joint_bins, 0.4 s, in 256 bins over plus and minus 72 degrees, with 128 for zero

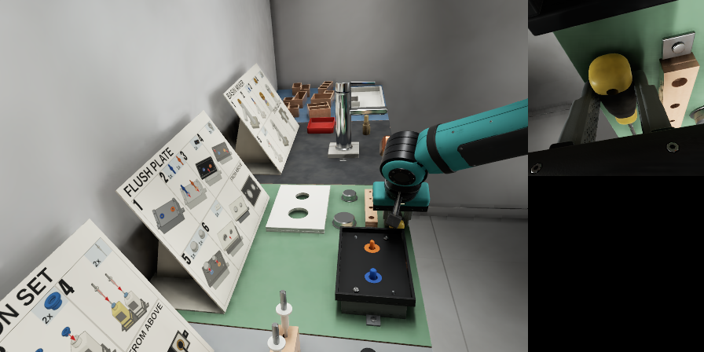R joints 49 2 115 -28 54 77, 410 -527 20, -15 -40 -90, 94 -35 0, 32. Camera 772 187 552, -8 -89 -45, -98 15 -10

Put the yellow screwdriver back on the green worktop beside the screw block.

128 128 128 127 128 129 96
